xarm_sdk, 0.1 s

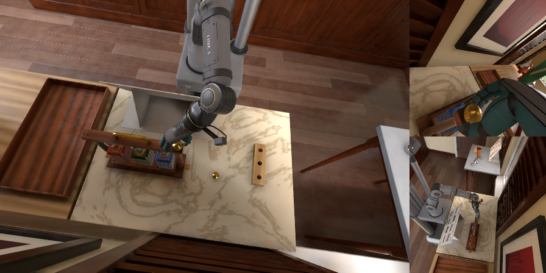R 514 -20 255, 0 1 -100, 42 -91 -1, 36, tips 13 15 104, 20 65 105, 5 64 105. Base. Camera 705 44 802, -39 2 -92, -13 99 8
arm.set_servo_cartesian([514.4, -19.6, 255.4, -179.5, 0.0, 24.9])
arm.set_gripper_position(381)
arm.move_thumb(12.7, 15.4, 104.4)
arm.move_index(19.6, 64.5, 105.0)
arm.move_middle(5.3, 63.8, 104.9)
base.move(0.0, 0.0, 0.0)

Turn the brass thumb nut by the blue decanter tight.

arm.set_servo_cartesian([514.2, -18.4, 255.7, -179.9, 0.0, 58.9])
arm.set_gripper_position(375)
arm.move_thumb(12.8, 15.6, 104.4)
arm.move_index(19.7, 63.8, 105.1)
arm.move_middle(5.3, 63.2, 104.9)
base.move(-0.1, 0.0, 0.0)
